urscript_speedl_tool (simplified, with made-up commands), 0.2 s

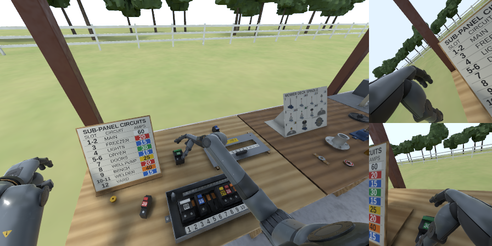R -23 558 494, -68 70 -20, -31 -3 95, 96, tips 17 -11 122, 29 105 124, 6 105 125, -13 41 66. L -486 435 254, -20 94 29, 50 35 -79, 69, tips 17 -4 124, 27 -89 125, 6 -89 124, -13 -40 67. Base. Camera 646, 0 61 79, 100 0 0

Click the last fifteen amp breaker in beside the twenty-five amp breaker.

right: speedl(in_tool([0.053, -0.002, -0.068, 0.00, 0.00, 0.00]), a=5)
right: rq_move(0)
right: set_thumb([0.000, 0.000, 0.000])
right: set_index([0.000, 0.000, 0.000])
right: set_middle([0.000, 0.000, 0.000])
right: set_ring([0.000, 0.000, 0.000])
left: speedl(in_tool([0.000, 0.000, 0.000, 0.00, 0.00, 0.00]), a=5)
left: rq_move(73)
left: set_thumb([0.000, 0.000, 0.000])
left: set_index([0.000, 0.000, 0.000])
left: set_middle([0.000, 0.000, 0.000])
left: set_ring([0.000, 0.000, 0.000])
set_base([0.000, 0.000, 0.00])
